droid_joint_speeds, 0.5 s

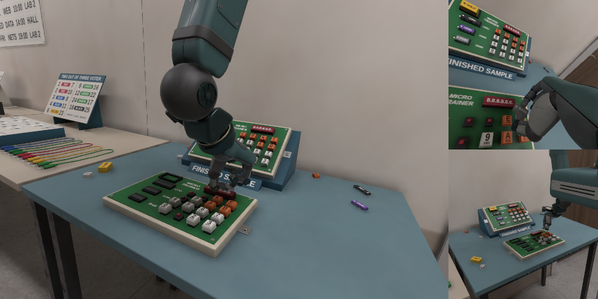R joints 11 71 130 -60 20, 428 -45 59, 11 19 -98, 89 -46 1, 5, tips 18 30 107, 19 57 109, 7 44 66. Torso joints 842. Base. Camera 63 -249 272, 82 50 -29, 53 -85 5

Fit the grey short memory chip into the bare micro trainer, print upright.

[-0.78, 0.15, 0.21, -0.35, 0.01, 1.00, 0.000, 0.000, 0.000, 0.000, 0.000, 0.000, 0.000, 0.001, -0.006, 0.000, 0.000, 0.000, 0.000]
